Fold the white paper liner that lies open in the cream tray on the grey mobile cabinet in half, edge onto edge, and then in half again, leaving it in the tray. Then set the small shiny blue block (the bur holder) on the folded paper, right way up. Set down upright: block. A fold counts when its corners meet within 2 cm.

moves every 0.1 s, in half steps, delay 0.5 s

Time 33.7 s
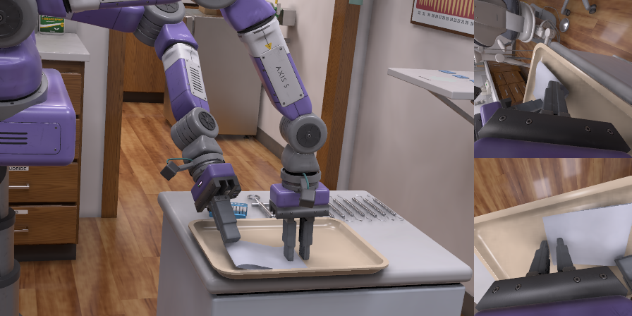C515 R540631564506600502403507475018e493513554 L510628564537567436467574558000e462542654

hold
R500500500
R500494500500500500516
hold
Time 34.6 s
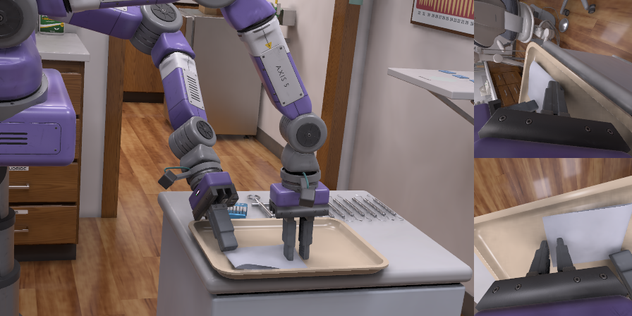C515 R540631564506600502403507475018e492512554 L510630564537566435467575558000e461545655

R500488500
R500474500 L500506500
R497448500 L500496500
R493432504500504500500 L500482503
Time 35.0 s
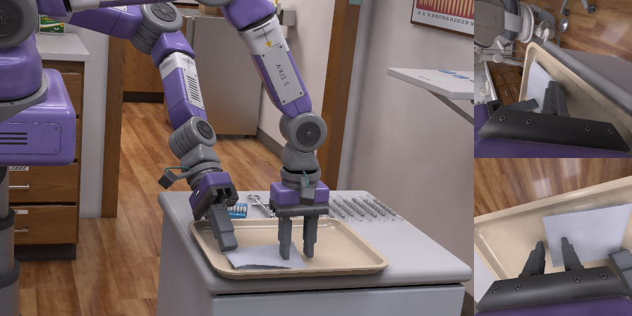C515 R540631564506600502403507475034e492512554 L510630564537566435467575558000e461545655

R486446517500518500500 L497460515
R477472532501534502503 L491444533
R473488543501546502500 L485454561
R471494547501550502504 L479472585
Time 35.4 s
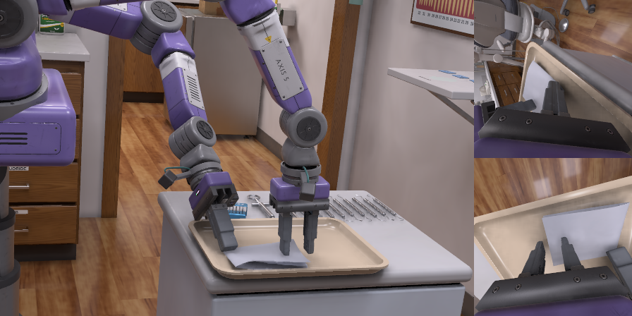C515 R540626564507600502403507475034e491506554 L510630564537566435467575558000e462544655

R468498549500550503500 L475484596
R470496548500550503500e474498560 L473486597
R470498548501550502500e472498557 L475486598
R470498548501550502503e472498551 L475484598
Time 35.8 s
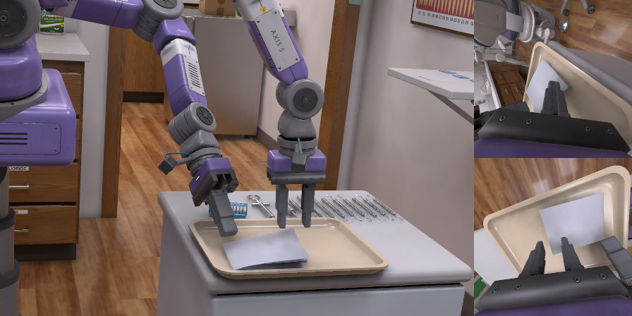C515 R536616569507600501400507493034e487498560 L509621570537567436467574558000e459534662

R471496547501550502500e473500548 L476484597
R470496548501550502500e471500547 L475486596
R470498548503550503500e470504545 L475488598
R470496548501550502503e469504544 L475486598
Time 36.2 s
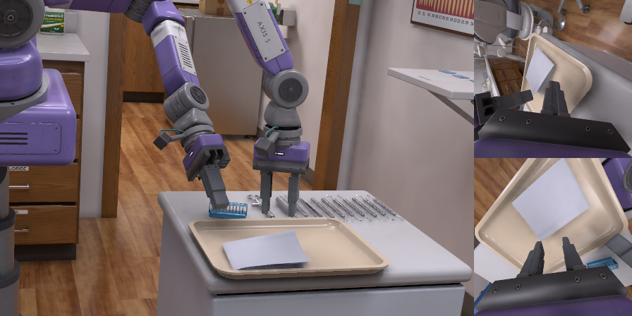C515 R529615580505600499405505531038e481497572 L503617590537567436467574558000e448527677

R470496548501550502500e467502542 L476484597e448466525
R470496548501550502500e466504541 L477484594e454466520
R470496548501550502500e465506539 L477488589
R470498548501550502503e464508538 L479490579
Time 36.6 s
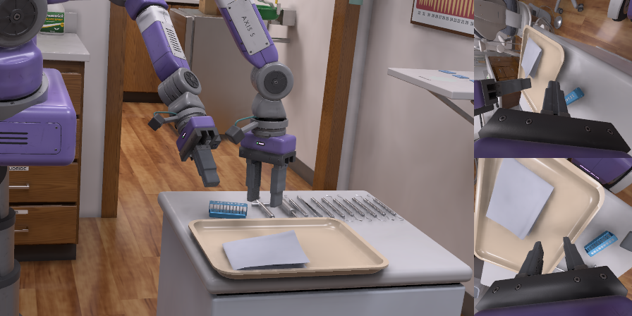C515 R523615591504600499424504564041e475497583 L498614612537567436467574558000e435521687

R473498548501550502500e467510535 L487490557
R473500546501548502500e465510534 L492494535
R475508539501540502500e472514528 L496500514
R480520529501530502500e482522522 L498502504
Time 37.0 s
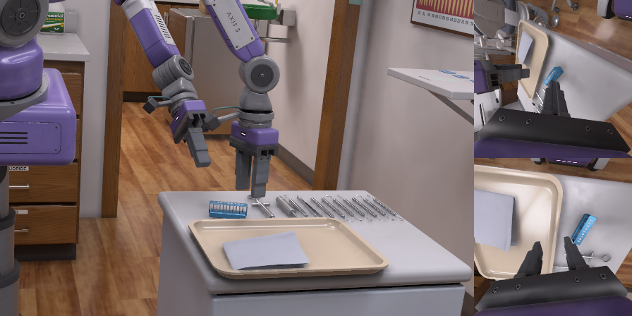C515 R516614601502600499453502588044e467498592 L492610633537567436467574558000e425514692

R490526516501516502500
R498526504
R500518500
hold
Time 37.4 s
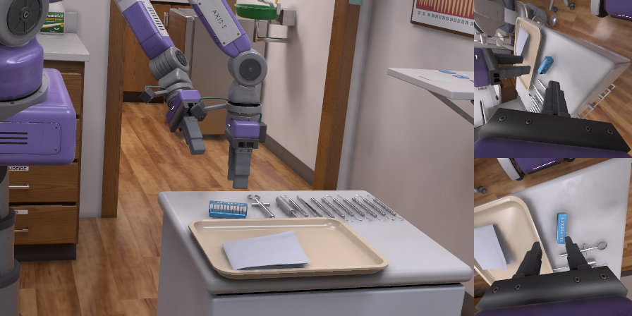C515 R510614611501600499488501599047e460500599 L490608644537567436467574558000e421512694

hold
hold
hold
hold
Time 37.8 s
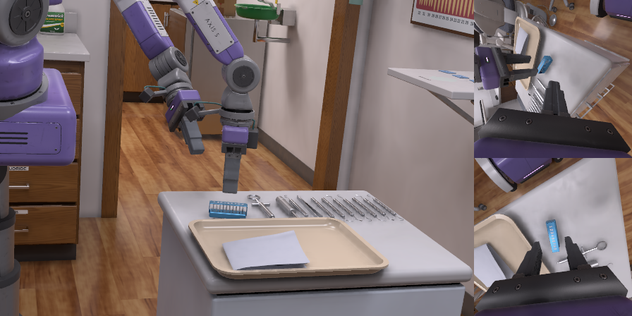C515 R508619614500600500499500600047e460505601 L490609644537567436467574558000e421512694

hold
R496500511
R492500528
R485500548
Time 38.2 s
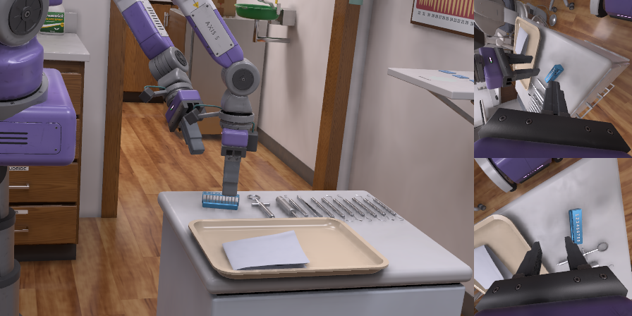C515 R508619614500600500498500600047e460505601 L490609644537567436467574558000e421512694

R481500559
R484500552
R490500534
R496500517
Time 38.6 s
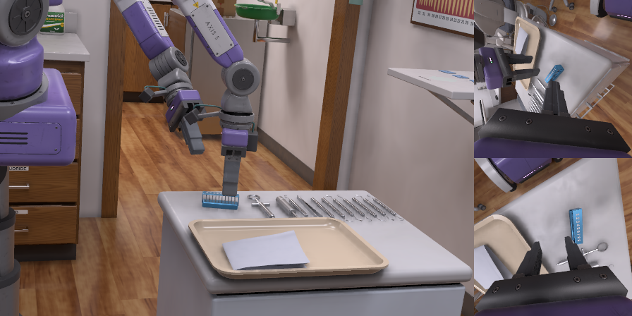C515 R507619616500600500499500600047e459505602 L490609644537567436467574558000e421512694

hold
hold
R500500500
R500502500
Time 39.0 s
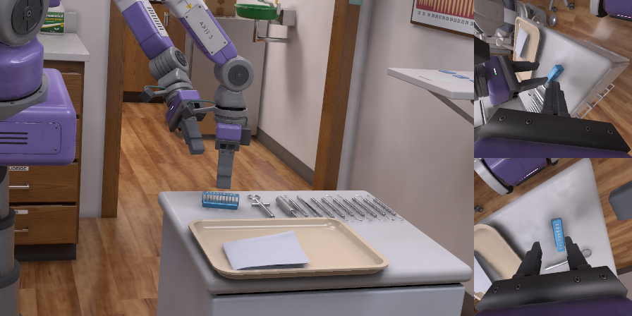C515 R504619627500600500499500600047e455509606 L490609644537567436467574558000e421512694

R500512500 L496498508
R501524502 L491496518
R501538502 L484494531
R498548501 L479494538
R500544500 L481496534
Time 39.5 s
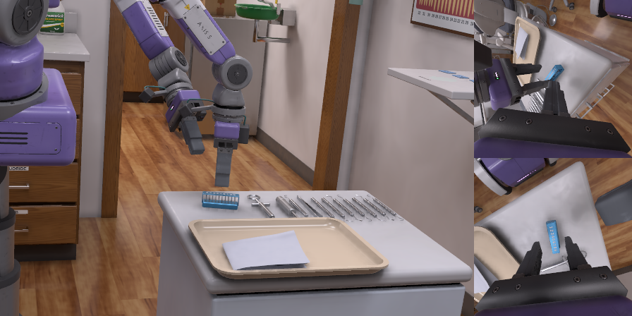C515 R504619628500600500498500600047e454509606 L490609644537567436467574558000e421512694

R500532500 L487496521
R500516500 L495498512
L500500503
hold
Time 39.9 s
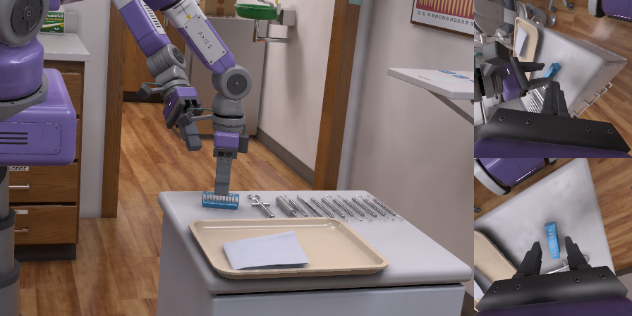C515 R504627629500600500498500600047e456515606 L486607650537567436467574558000e417510695

R500500500500500500494
hold
hold
hold
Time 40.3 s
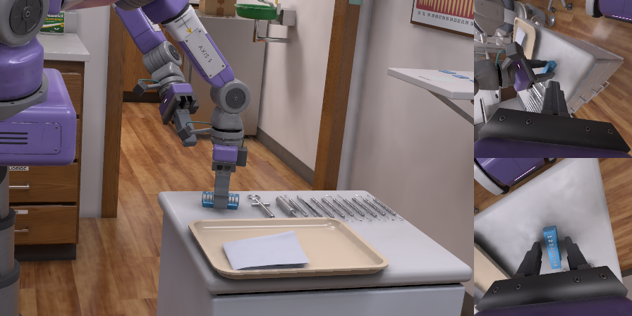C515 R504631629500600500498500600047e457519606 L485607653537567436467574558000e416510695

R499500498500500500494
hold
R500500500500500500494
hold
R500500500500500500494
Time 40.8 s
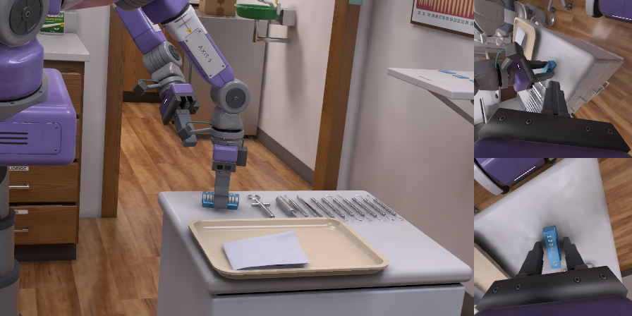C515 R504631629500600500498500600041e457519606 L485607653537567436467574558000e416510695

hold
R500500500500500500494
hold
hold
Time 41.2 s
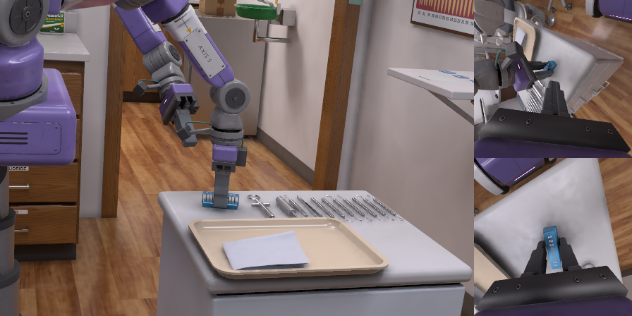C515 R504631629500600500498500600029e457519606 L485607653537567436467574558000e416510695

hold
R500486500
R502470499e491478502
R505448493e487460500
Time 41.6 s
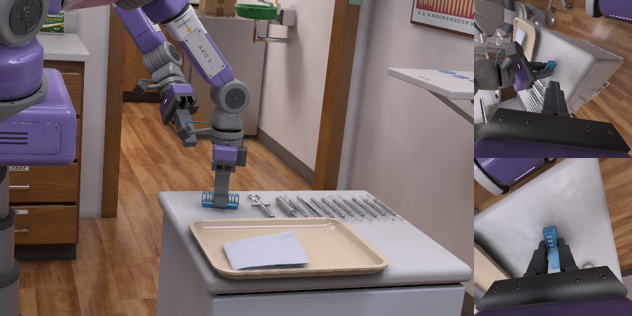C515 R504631629500600500498500600023e457519606 L485607653537567436467574558000e416510695

R506434485500494500500
R516448469500476500500
R522476451500458500500
R527494442500450500500
R529498437500448500500
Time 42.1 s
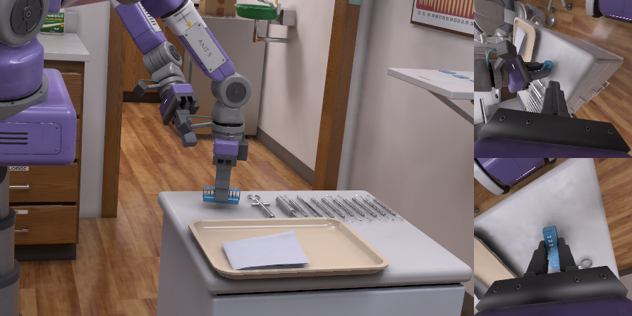C515 R504625628500600500498500600023e456514606 L485607653537567436467574558000e416510695

R532502435498448501500
R532502435498448501500
R531502433500450500500
R531500433500450500500
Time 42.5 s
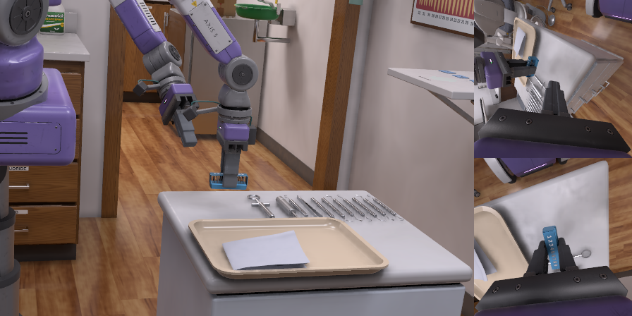C515 R509618619500600500472500596023e461504600 L485607653537567436467574558000e416510695

R531500433500448500500
R532502435500448500500
R530502436500448500500e532496451
R530500436500448500500e531498449
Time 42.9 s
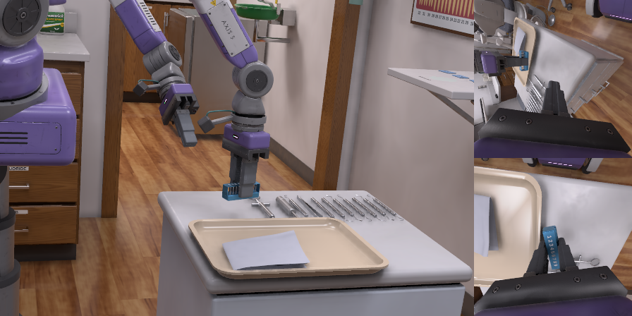C515 R515618604500600500437500578023e471501590 L485607653537567436467574558000e416510695

R529500435500448500500e531498446
R531500433500448500500
R532502435500448500500
R532502435500450500500
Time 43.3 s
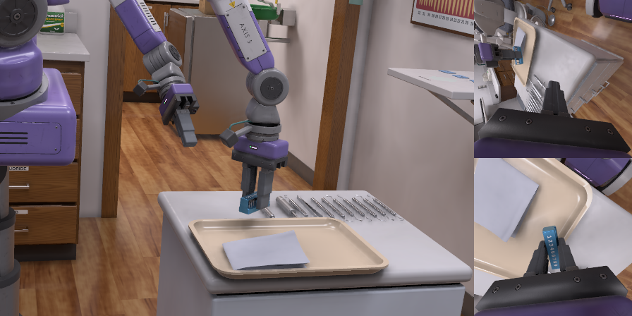C515 R522619590500600500412500548023e479500578 L485607653537567436467574558000e416510695

R529502440500454500500
R525500446500458500500
R519500461500468500500
R511500475500480500500
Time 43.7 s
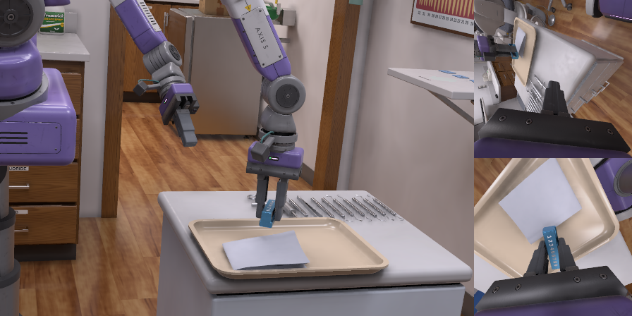C515 R529619575500600500401500510023e485500566 L485607653537567436467574558000e416510695

hold
R502500499
hold
hold
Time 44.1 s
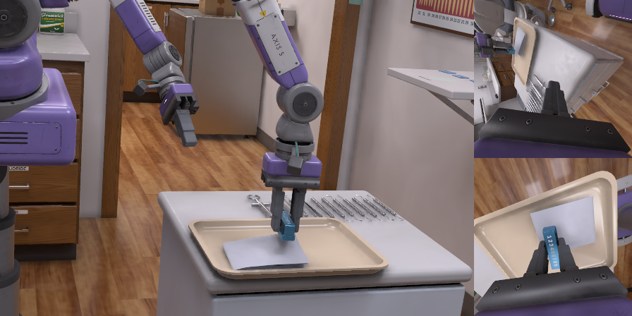C515 R534619564499600500402499479023e489501555 L485607653537567436467574558000e416510695

R500506500
R500516500
R500528500
R500534500
R500530500
